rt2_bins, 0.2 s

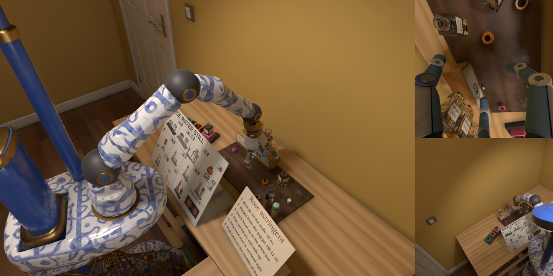R 631 97 92, 18 -3 -98, -85 50 -17, 110, tips 0 -82 147, 45 26 147, -48 28 147. Base. Camera 217 -645 978, 19 71 -68, 96 -29 -4

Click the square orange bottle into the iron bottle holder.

0 129 121 141 129 129 117 81 128 128 128 123 125 128 133 125 128 128 128 128
